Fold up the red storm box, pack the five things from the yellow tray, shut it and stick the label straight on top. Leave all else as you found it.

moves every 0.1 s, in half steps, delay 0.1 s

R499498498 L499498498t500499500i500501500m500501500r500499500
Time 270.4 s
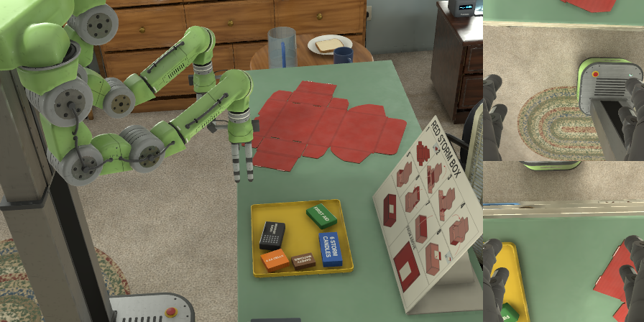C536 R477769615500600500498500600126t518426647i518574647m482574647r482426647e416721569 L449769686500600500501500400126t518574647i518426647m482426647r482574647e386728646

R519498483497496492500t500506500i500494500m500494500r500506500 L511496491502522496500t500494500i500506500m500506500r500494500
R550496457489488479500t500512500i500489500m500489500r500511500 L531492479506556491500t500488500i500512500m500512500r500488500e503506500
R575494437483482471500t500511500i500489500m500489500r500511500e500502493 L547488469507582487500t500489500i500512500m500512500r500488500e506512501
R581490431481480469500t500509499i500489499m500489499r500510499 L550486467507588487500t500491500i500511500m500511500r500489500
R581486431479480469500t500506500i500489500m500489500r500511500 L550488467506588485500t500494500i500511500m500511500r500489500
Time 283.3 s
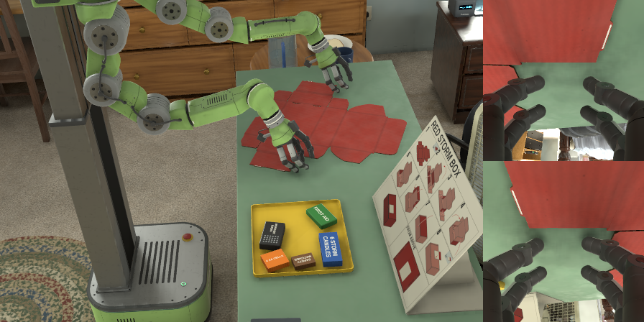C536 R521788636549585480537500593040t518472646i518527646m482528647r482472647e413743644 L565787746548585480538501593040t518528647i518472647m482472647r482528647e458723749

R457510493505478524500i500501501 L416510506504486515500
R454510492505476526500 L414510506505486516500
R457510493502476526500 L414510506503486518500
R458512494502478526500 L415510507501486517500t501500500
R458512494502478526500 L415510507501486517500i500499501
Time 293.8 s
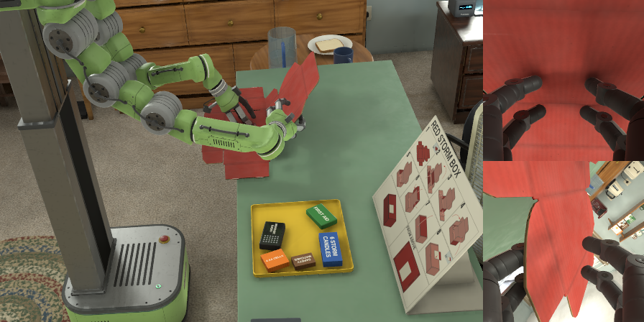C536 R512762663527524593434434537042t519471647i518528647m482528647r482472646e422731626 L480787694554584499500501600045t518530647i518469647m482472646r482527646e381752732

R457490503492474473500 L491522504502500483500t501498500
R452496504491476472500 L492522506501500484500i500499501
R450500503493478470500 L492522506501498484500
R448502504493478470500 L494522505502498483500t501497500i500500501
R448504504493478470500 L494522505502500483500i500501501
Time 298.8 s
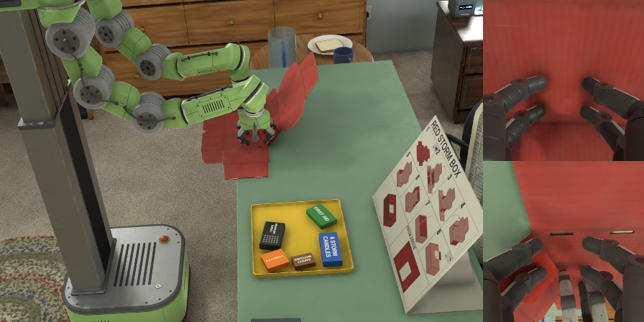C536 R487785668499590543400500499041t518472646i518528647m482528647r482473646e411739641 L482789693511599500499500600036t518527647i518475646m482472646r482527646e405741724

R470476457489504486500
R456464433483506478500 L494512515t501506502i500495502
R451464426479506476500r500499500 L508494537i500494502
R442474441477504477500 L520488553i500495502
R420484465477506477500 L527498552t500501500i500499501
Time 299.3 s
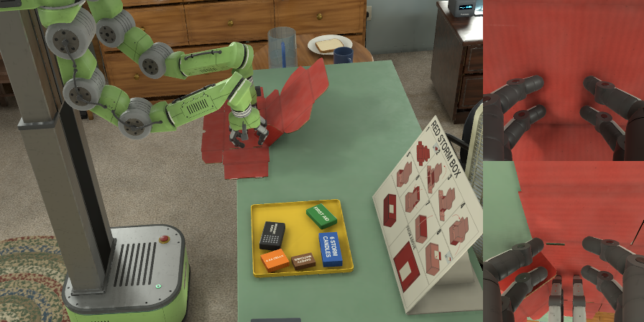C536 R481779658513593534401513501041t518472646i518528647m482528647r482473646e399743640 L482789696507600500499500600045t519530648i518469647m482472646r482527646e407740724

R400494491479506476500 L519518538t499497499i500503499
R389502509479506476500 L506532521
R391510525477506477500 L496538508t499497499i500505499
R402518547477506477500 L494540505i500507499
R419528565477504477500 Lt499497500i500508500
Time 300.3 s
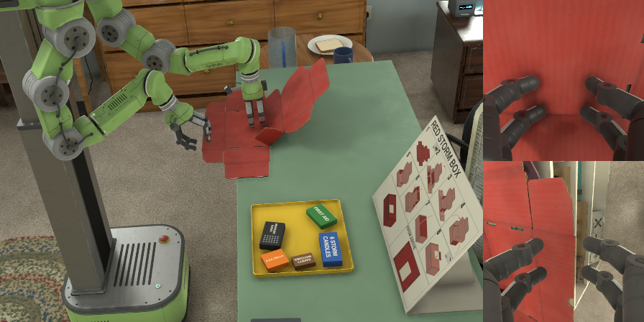C536 R441787671551586500414551499041t518472646i518528647m482528647r482472646e349750627 L487789703508600500499500600048t519530646i518466646m482472646r482527646e411739727

Li500515500
Lt499494500i500516500
Lt499493500
R504502502 Li500517499
R507502502 Lt499492500i500518499
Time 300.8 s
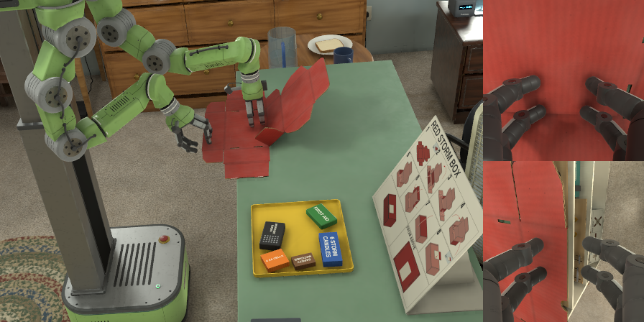C536 R441790674550586501414551499041t518472646i518528647m482528647r482472646e351750627 L487789703508600499499501600047t519530647i518468647m482472646r482527646e411739727

R518502504
R532500506500502500500 Lt499491500i500519498
R540502507 Li500520498
R542498506
R536472505500502503500 L494538502
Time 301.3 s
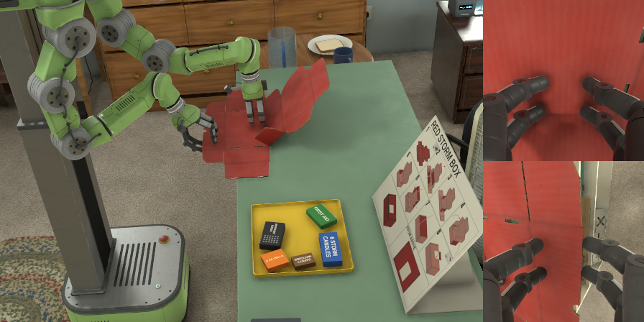C536 R447791675551586500414551499041t518472646i518528647m482528647r482472646e354751631 L487789704508600500499500600031t518526646i518480646m482472646r482527646e411739727

R534442502 Li500505499
R540430500501500504500i500498500m500498499 Li500501500
R556432500500500507500 Lt499497501i500497501
R570448502499500511500i500494499m500495498e584498551 Lt500498501i500494501
R582466502500500513500m500493498e596494550 Lt500499501i500491502
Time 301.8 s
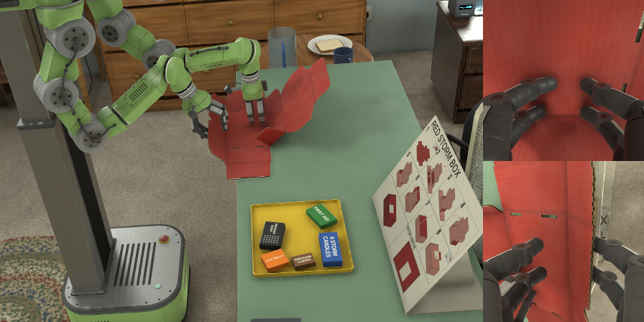C536 R457777675547588500412547500045t518472646i518532648m482533647r482472646e364751639 L487789704508600502499498600023t518524646i518485645m482472646r482527646e411739726

R590492502500500513500i500492498m500492498e594490541 Lt500500501i500489502
R590514502501500512500m500492499e584488531 Lt500501502i500487503
R578538500502500509500i500492498m500492499e563494520 Lt500502502i500485503
R563552500501502504500i500493499e543502513 Lt500503502i500484503
R539544498i500494499m500493499 Lt500504503i500482503
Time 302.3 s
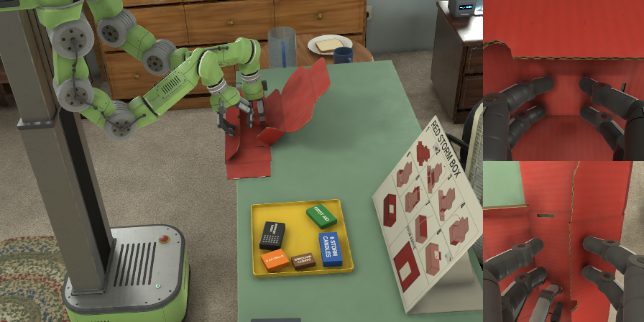C536 R476779675537593500407537500040t518472646i518528646m482529646r482472646e385749648 L487790705508600502500498600027t518524646i518481644m482472646r482527646e411739726

R516530498500500500500t500502500i500497500m500496501r500502500 Lt500504502i500483503
R486510495506498501500t500505500i500497501m500494502r500505500 Lt501504502i500485503
R457490490514496502500i500499502m500493503 Li500486503
R438484472520494503500t500505500i500499502m500499502r500505500
R432488454520494503500t500504500i500497501m500502501r500504500 Lt502505502
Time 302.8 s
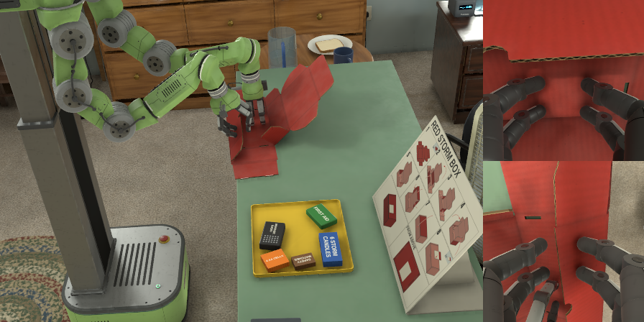C536 R472779674535593508407535500031t518476646i518523646m482522646r482476646e385750647 L488789704508600501500499600037t518525646i518472645m482472646r482527646e411739726

R439504436521494504500t500505499i500493498m500493498r500508498
R453518425521494504500t500506498i500491497m500490497r500509497 Lt502506503i500487504
R470530417519492505500t500506498i500491497m500488497r500510497
R481536419518492507500t500499501i500503502m500503502r500497502 Lt501507503
R490528444512496503500 Lt501507502
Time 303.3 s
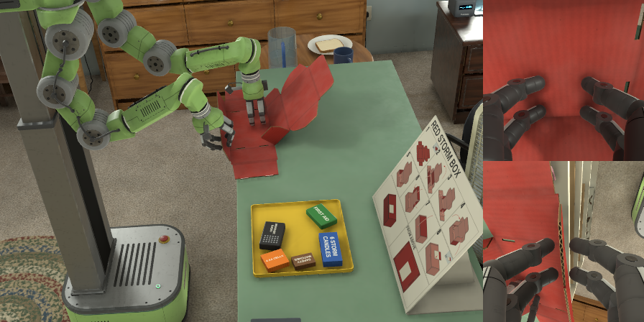C536 R460782657531591527405532500013t518484645i518513644m482513644r482487644e369751641 L488789704508600501500499600038t518526647i518472646m482472646r482527646e411739726

hold
Lt501507502
R502502503498500501500t500499500m500501500 Lt501507502
R504502499 Li500486504
R517506477 Lt501508502i500485504
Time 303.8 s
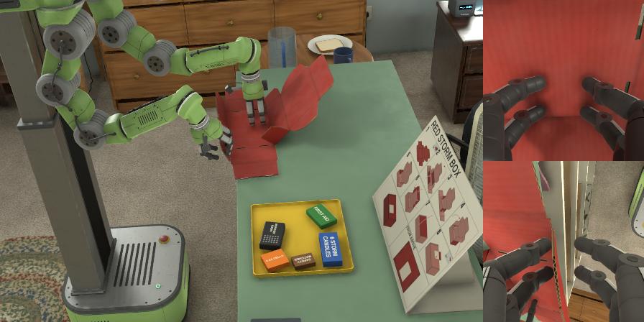C536 R459784652530590531405532500023t518480646i518520647m482520647r482481647e367752642 L488789704508600500500499600038t518527647i518473646m482472646r482527646e411739727

R533510454
R555502463500492500500
R570490489500486503500
R575484516502486506500 Li500483503
R571486534506492511500
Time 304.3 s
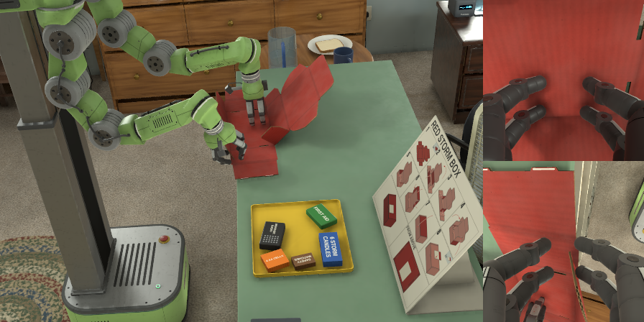C536 R470784646527591533405530494024t518480646i518520647m482522647r482480647e379751639 L488789704508600500500500600038t518528647i518474646m482472646r482527646e411739727

R557494552511494514500m500498499
R544500564516496518500m500497499 Lt501508501i500482503
R519504571513498523500
R495506572506500528500
R468506567501500527500m500498500 Lt501508502i500481504
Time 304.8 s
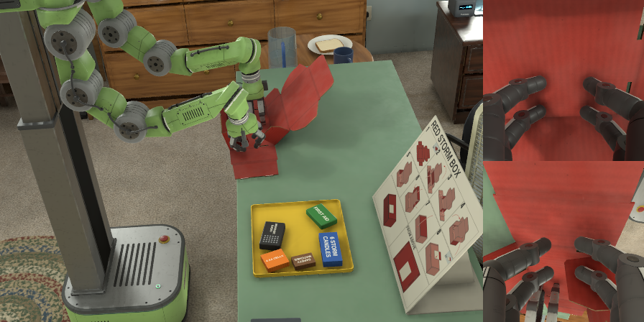C536 R480783661510590543401515492024t518480646i518520647m482520646r482480647e398745639 L488789704508600500500500600038t518528646i518474646m482472646r482527646e411739727

R454506555495500524500 Li500480504
R463506534495500516500
R487504510 Li500479504
R513504470499500498500 Lt501508503
R527506437501500494500m500501501
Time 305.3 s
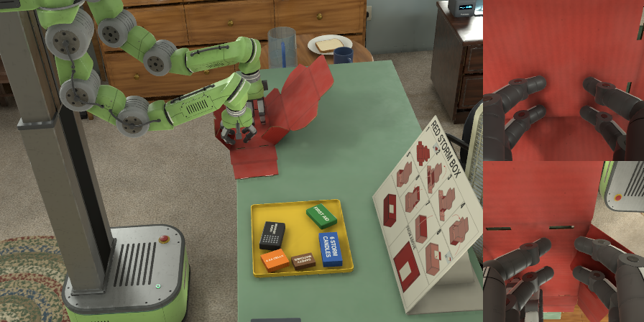C536 R472784669497591541400501492024t518480646i518520647m482518646r482480647e399743642 L488789704508600499500501600038t518528646i518474646m482472646r482527646e411739727

R527500414501500494500m500502501 Li500479504
R522492410498500497500 Li500479503
R522490430483500498500m500501500
R528494454468502497500 Lt501509502i500478503
R533500470456502496500
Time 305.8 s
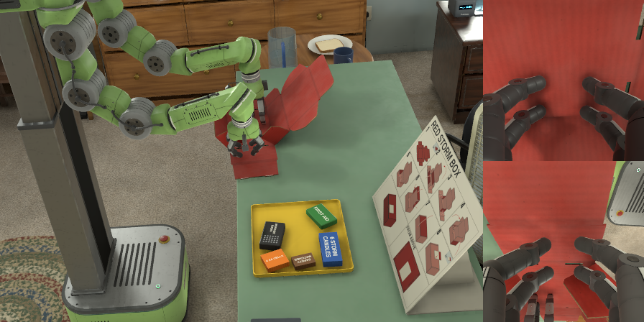C536 R479783650501594535400504492024t518480646i518520647m482520647r482480647e403741637 L488789704508600500500500600038t518527646i518473646m482472646r482527646e411739727

R535506476455502494500 L490534503500494500500t501510502
R531522481461502495500 L494504509495470504500i500477503
R526536488466502496500 L497468520490442507500
R516540495479500496500 L497442542488426507500
R504534499 L491432567489422506500t499495499i500509499
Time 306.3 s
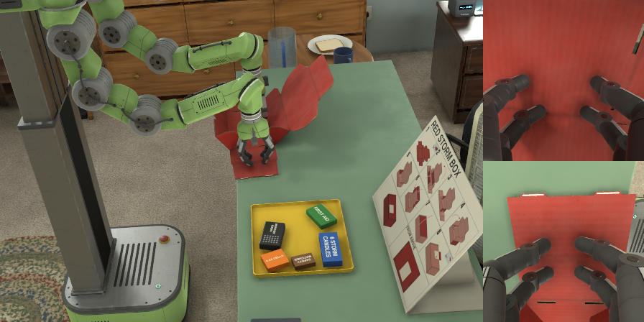C536 R487789643504600502400504492024t518480646i518520647m482520647r482480647e408742641 L488786707504600497475504597067t519536648i518453649m482472646r482527646e412738728

R496522501 L487448588489424509500t499492498i500518498
L496464596489424509500i500518497
Re497504500 L510480598487424510500t500496499i500511498e508486544
Ri500504502m500503502 L517494595490424510500e511486544
Rm500503502 L524508590491424512500e518488539
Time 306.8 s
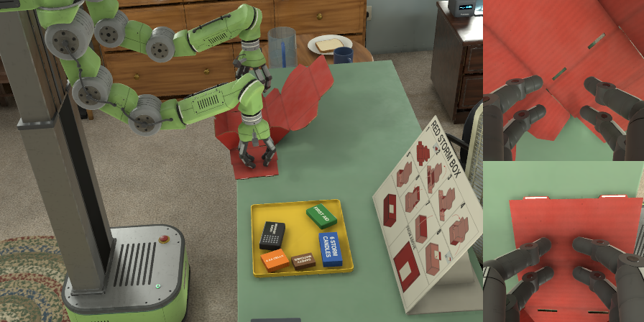C536 R487790643506600500401506492022t518480646i518518645m482518645r482480647e408742642 L487775730502599488419509558042t518529647i518471647m482472646r482527646e411733738

Ri500504502m500503502 L524520585494424512500
L529538581496426511500
Rm500503503 L534546574497428510500
Ri500504503 L525536549498452507500
L511516517501480502500
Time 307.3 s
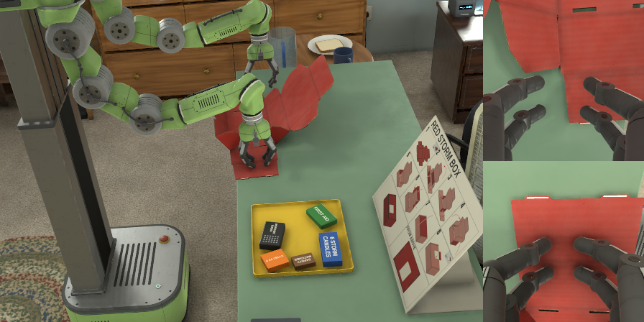C536 R487790643505600500401505492023t518480646i518519646m482519646r482480647e409742642 L494783751501599483400500496040t519528647i518472647m482472646r482528646e418730748

Rm500503503 L500502500
R493522500 L499498496
hold
hold
Ri500505503m500504503 L503502498
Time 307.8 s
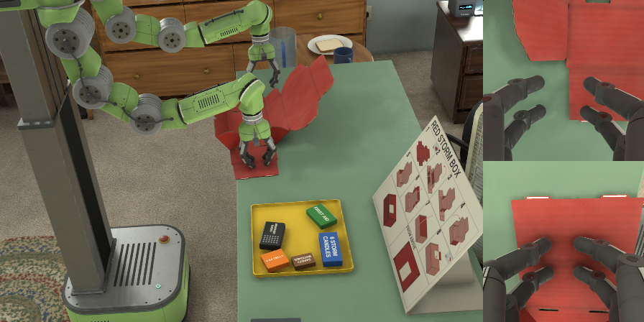C536 R487789643506600500401506492023t518480646i518519646m482519646r482480647e409742642 L495784752502599484400500492040t519528647i518472647m482472646r482528646e418729749

L505504496
Rm500505503 L504502495
Ri500506502
Rm500505502
hold
L502502496
Ri500506502 L511514479497500500500
